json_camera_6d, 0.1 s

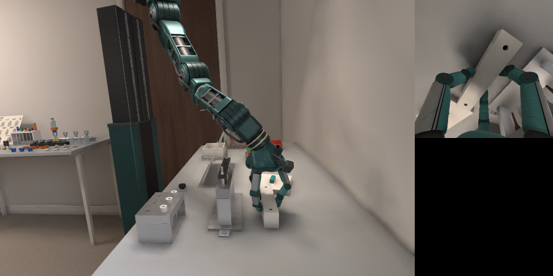R 157 169 622, 7 98 18, -98 4 17, 48, tips 0 -27 155, 30 17 152, -30 17 153. Base. Camera 317, -7 -98 -18
{"arm": {"position": [0.157, 0.169, 0.622], "rotation": [-0.163, 0.187, -0.969, -0.984, 0.042, 0.174], "gripper": 0.048, "thumb": [0.000, -0.027, 0.155], "index": [0.030, 0.017, 0.152], "middle": [-0.030, 0.017, 0.153]}, "base": [0.000, 0.000, 0.000]}

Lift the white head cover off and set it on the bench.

{"arm": {"position": [0.158, 0.170, 0.622], "rotation": [-0.163, 0.187, -0.969, -0.984, 0.042, 0.174], "gripper": 0.034, "thumb": [0.000, -0.025, 0.154], "index": [0.029, 0.017, 0.152], "middle": [-0.029, 0.017, 0.152]}, "base": [0.000, 0.000, 0.000]}
